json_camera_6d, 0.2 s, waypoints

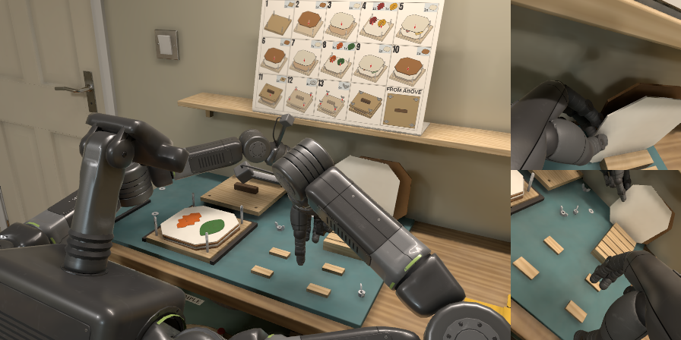R 93 139 839, 1 92 39, 34 -36 87, 62, tips 15 8 125, 24 86 126, 6 86 126, -10 40 66, -21 39 59. L 198 24 1147, 73 66 -17, -49 34 -80, 0, tips 15 -41 124, 23 -53 125, 6 -53 124, -10 -40 64, -21 -39 57. Base. Camera 578, -1 -92 -39
{"right": {"position": [0.093, 0.139, 0.839], "rotation": [-0.940, -0.125, 0.316, 0.340, -0.365, 0.867], "gripper": 0.062, "thumb": [0.015, 0.008, 0.125], "index": [0.024, 0.086, 0.126], "middle": [0.006, 0.086, 0.126], "ring": [-0.010, 0.040, 0.066], "little": [-0.021, 0.039, 0.059]}, "left": {"position": [0.198, 0.024, 1.147], "rotation": [0.468, -0.670, -0.576, -0.494, 0.342, -0.799], "gripper": 0.000, "thumb": [0.015, -0.041, 0.124], "index": [0.023, -0.053, 0.125], "middle": [0.006, -0.053, 0.124], "ring": [-0.010, -0.040, 0.064], "little": [-0.021, -0.039, 0.057]}, "base": [0.000, 0.000, 0.000]}

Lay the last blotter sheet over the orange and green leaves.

{"right": {"position": [0.093, 0.138, 0.840], "rotation": [-0.942, -0.126, 0.311, 0.335, -0.362, 0.870], "gripper": 0.063, "thumb": [0.015, 0.009, 0.125], "index": [0.024, 0.085, 0.126], "middle": [0.006, 0.085, 0.126], "ring": [-0.010, 0.040, 0.066], "little": [-0.021, 0.039, 0.059]}, "left": {"position": [0.128, 0.000, 1.180], "rotation": [0.470, -0.677, -0.567, -0.497, 0.328, -0.803], "gripper": 0.000, "thumb": [0.017, -0.059, 0.116], "index": [0.021, -0.043, 0.121], "middle": [0.006, -0.044, 0.120], "ring": [-0.010, -0.040, 0.059], "little": [-0.021, -0.040, 0.054]}, "base": [0.000, 0.000, -0.001]}
